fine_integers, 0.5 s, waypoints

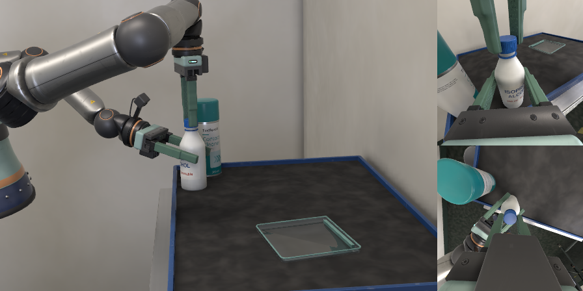R 395 -346 154, 1 1 -100, -50 -87 -1, 29. L 401 -360 77, 31 -92 -25, -95 -32 0, 53. Camera -534 -1272 429, 72 65 -25, 67 -75 -4
39521,-34633,15423,-30261,8025,-37,2871,40110,-36021,7685,16620,-11892,12850,5296

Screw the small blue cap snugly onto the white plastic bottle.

39560,-34705,15091,-22403,21933,80,2402,40143,-36023,7670,16637,-11913,12863,4818
